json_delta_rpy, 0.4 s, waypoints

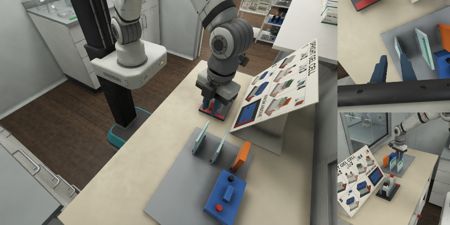R 560 -202 169, 0 0 -100, 95 -32 0, 24. Base. Camera 619 -564 550, -33 56 -76, 86 51 0

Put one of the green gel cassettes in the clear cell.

{"arm": {"position": {"x": 5.3, "y": -51.1, "z": -20.9}, "rotation": {"roll": -0.6, "pitch": 0.1, "yaw": 16.4}}, "base": {"forward": -0.1, "left": 0.0, "turn_left": 0.0}}
